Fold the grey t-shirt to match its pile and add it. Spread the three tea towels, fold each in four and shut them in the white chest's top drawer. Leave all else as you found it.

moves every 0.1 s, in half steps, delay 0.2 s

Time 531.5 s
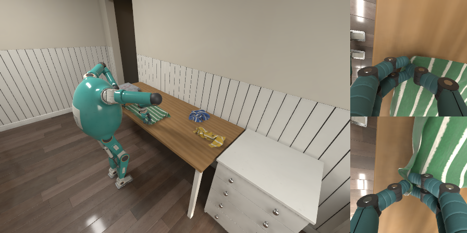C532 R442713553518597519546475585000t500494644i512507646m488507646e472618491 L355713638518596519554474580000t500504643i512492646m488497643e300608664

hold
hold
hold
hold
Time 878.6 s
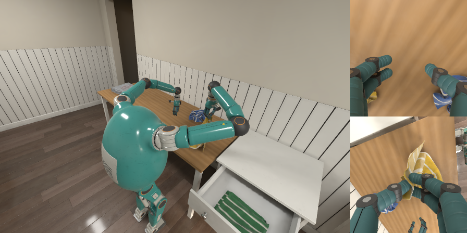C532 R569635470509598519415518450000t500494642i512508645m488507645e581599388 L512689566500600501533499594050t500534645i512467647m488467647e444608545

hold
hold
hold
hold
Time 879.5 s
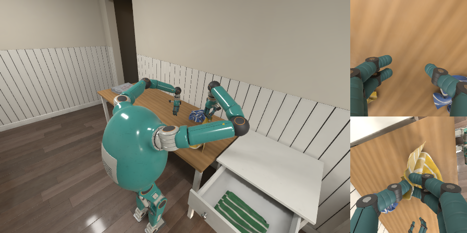C532 R569635470509598519415518450000t500494642i512508645m488507645e581600388 L512689566500600501533499594050t500534645i512467647m488467647e444608545

hold
L506518466500506500500
L511536434500512500500
L513544418500514500500
L513540418500514500500
L512540420499516501500
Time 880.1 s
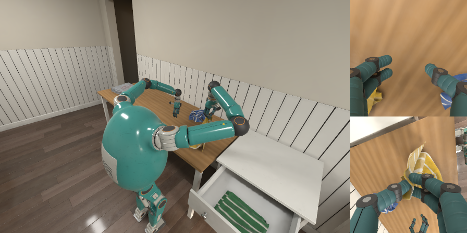C532 R569635470509598519415518450000t500494642i512508645m488507645e581600388 L514694557500600501538499592050t500534645i512467647m488467647e445609544

L511538425497514500500
L507524455499508499500
L502508484500504500500
hold
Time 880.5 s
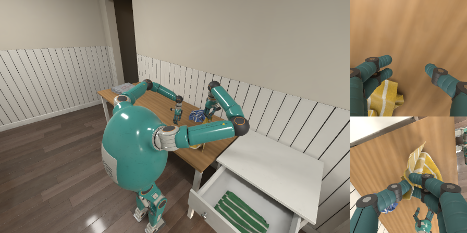C532 R569635470509598519415518450000t500494642i512508645m488507645e581600388 L516701542500600500547500588050t500534645i512467647m488467647e448611543

L500500500
hold
hold
hold
L499500501
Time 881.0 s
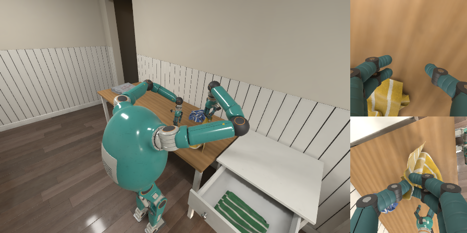C532 R569635470509598519415518450000t500494642i512508645m488507645e581599388 L516702540500600500549500587050t500534645i512467647m488467647e449611543

hold
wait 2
L516508476499500501500i500501500
L531516451497498500500m500501500
L537522437496498501500t500496499i500503499m500504499
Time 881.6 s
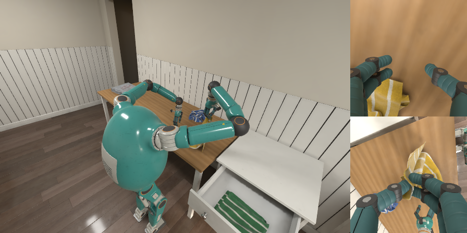C532 R569635470509598519415518450000t500494642i512508645m488507645e581600388 L516702540500600500549500587050t500534645i512467647m488467647e448611543

L537522437t500498500i500501500m500502500
L537520440499498501500t500497500i500503500m500503500e549510473
L534518446499498501500t500501500i500500501m500499500e544510471
L521512464t500501500m500499500
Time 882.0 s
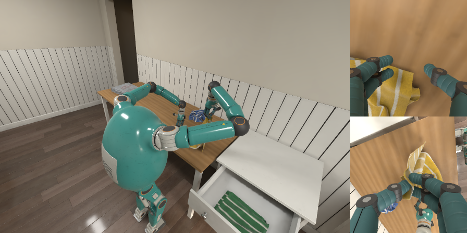C532 R569635470509598519415518450000t500494642i512508645m488507645e581599388 L524707526499600498548502588046t500532645i512468646m488469647e460615538

Li500499500
hold
hold
hold
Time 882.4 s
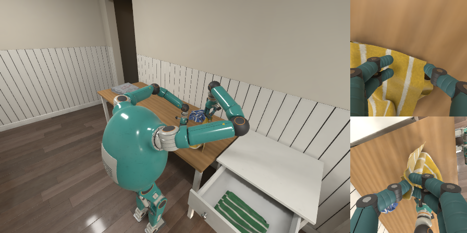C532 R569635470509598519415518450000t500494642i512508645m488507645e581599388 L528709520498600497547503588047t500532645i512469647m488469647e463616535

hold
hold
L506508494499500501500
L512518489
L512522489
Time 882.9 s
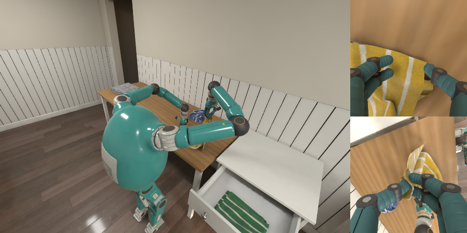C532 R568635470509598519415518450000t500494642i512508645m488507645e581599388 L528710520498600497547504588047t500532645i512468647m488469647e464617535

L507522493
L504524496
L501524499
L500514500
